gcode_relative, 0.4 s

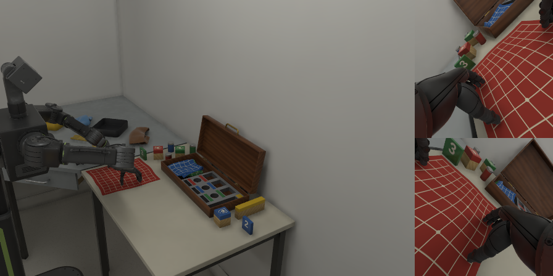R 488 -29 22, 2 0 -100, 100 0 2, 72, tips 13 -3 104, 17 82 105, 3 81 105, -11 82 102, -24 82 89. L 495 172 23, 1 0 -100, -100 5 -1, 72, tips 13 3 105, 18 -82 105, 3 -82 105, -11 -82 102, -23 -81 89. Base. Camera -117 -1636 1048, 50 76 -42, 84 -54 2

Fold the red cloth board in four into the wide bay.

T1 G91 G1 X0.1 Y-0.5 Z-6.1 A0.0 B0.0 C0.0 S72.1
T2 G91 G1 X-0.2 Y-0.1 Z-5.6 A0.0 B0.0 C0.0 S71.9
